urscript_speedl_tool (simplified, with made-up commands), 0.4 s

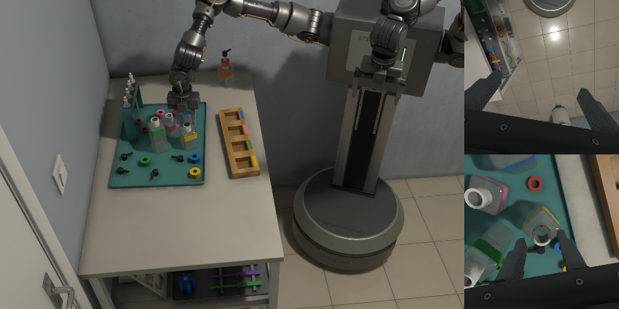R -210 1160 1342, 0 100 0, 100 0 -8, 45. L 386 890 1114, 0 100 0, 94 0 -35, 110. Base. Camera 1289, -3 71 71, 100 4 0

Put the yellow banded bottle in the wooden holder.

right: speedl(in_tool([0.000, 0.000, 0.050, 0.00, 0.00, 0.00]), a=5)
right: rq_move(151)
left: speedl(in_tool([0.000, 0.000, 0.000, 0.00, 0.00, 0.00]), a=5)
left: rq_move(0)
set_base([0.000, 0.000, 0.000])
